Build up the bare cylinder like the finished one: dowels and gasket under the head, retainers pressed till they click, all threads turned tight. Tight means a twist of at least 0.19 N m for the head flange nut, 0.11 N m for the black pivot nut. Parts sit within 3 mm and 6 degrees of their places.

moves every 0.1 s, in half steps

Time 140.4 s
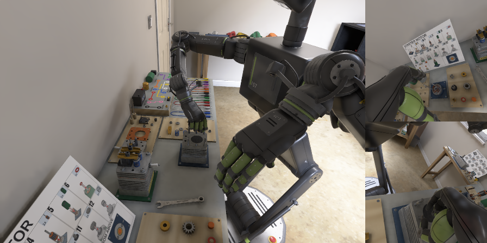C534 R520635435501600497564497423010t518529606i518564608m507544574r490540566l478539559e502564524 L534577325500600501594500533096t515512623i521394624m504394625r487393622l472396602e611575306

R502498502
Rt500504500i501495500
Rt500502500i501495500
Ri500495500
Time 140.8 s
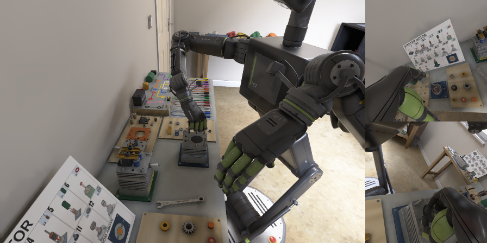C534 R520635435501600497564497423001t517534606i519557608m507544574r490540566l478539559e502564524 L534577325500600501594500533096t515512623i521394624m504394625r487393622l472396602e611575306

Rt500502500i500495500
Rt500503500i500495500
Rt500503500
Rt500503500
Rt500504500
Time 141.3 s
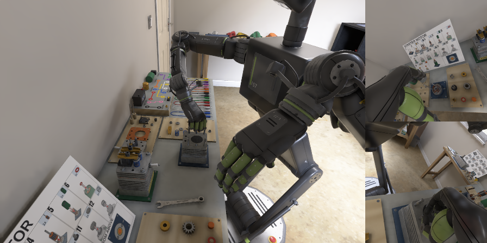C534 R520635435501600497564497423000t517538607i519552608m507544574r490540566l478539559e502564524 L534577325500600501594500533096t515512623i521394624m504394625r487393622l472396602e611575306

Rt500504500i500499499
Rt500505499
Rt501503498i501496497m500500499
R500500502t501501498i501496498m500500497r500501498l501501498
R500502502r500500497
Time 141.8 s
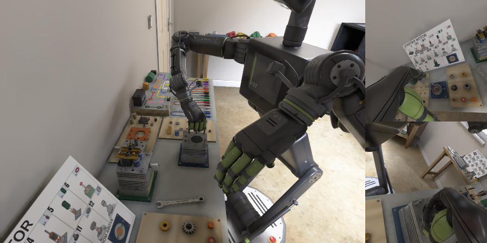C534 R520635435501600497564497423000t518540606i519551608m507544573r490540565l479539558e502564524 L534577325500600501594500533096t515512623i521394624m504394625r487393622l472396602e611575306

R500502502500502498500m500500497r500500497l501500497
R501502504t500502499m500500497r500500497l500500498
R501504504m500500497r500501498l500501498
R500506502r500501498e497496494
